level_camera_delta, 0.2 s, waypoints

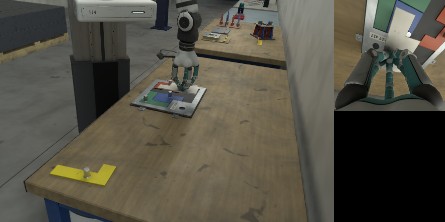R 89 431 1018, -1 100 1, 80 0 61, 10, tips 0 -13 146, 13 -4 146, 7 11 147, -7 10 146, -12 -4 145. Base. Camera 519, 3 48 88, 100 -6 0

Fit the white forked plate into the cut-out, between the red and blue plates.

R483508545501502500516t500526481i465512468m477468466r523470468l534511470
